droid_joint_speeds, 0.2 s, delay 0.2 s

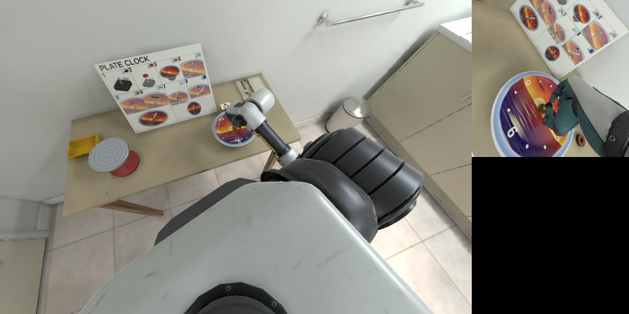R joints -6 24 123 25 -77 2, 405 -286 916, 0 0 -100, 98 21 0, 4, tips 18 33 107, 18 58 108, 7 44 65, -10 43 58, -21 41 52. Torso joints 424. Base. Head -35 65. Camera 42 -39 1505, 34 -24 -91, -57 -82 0

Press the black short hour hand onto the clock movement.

[-0.01, -0.03, -0.04, -0.02, 0.04, -0.04, 1.00, 0.000, 0.000, 0.000, 0.000, 0.000, 0.000, 0.000, 0.000, 0.000, 0.000, 0.000, 0.000, 0.000, 0.000, 0.000, 0.000, 0.000, 0.000, 0.00, 0.00, 0.00]
